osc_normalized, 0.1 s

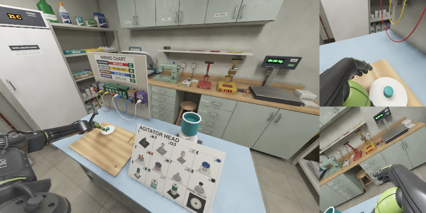R 441 -364 471, 40 83 -38, 90 -44 -4, 96, tips 15 -12 123, 21 106 124, 4 106 125, -13 107 122, -28 104 102. L 473 698 79, 57 -11 -81, -17 -99 1, 96, tips 15 12 123, 21 -105 124, 4 -107 125, -12 -107 121, -28 -102 104. Base. Camera 103 38 647, 77 35 -53, 41 -91 0

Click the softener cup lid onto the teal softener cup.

[0.000, 0.000, 0.000, 0.000, 0.000, 0.000, -1.00, 0.000, 0.000, 0.000, 0.000, 0.000, 0.000, 0.000, 0.000, 0.000, 0.000, 0.000, 0.000, 0.000, 0.000, 0.000, 0.002, -0.001, -0.035, 0.000, 0.000, 0.000, -1.00, 0.000, 0.000, 0.000, 0.000, 0.000, 0.000, 0.000, 0.000, 0.000, 0.000, 0.000, 0.000, 0.000, 0.000, 0.000, 0.000, 0.000, 0.000]
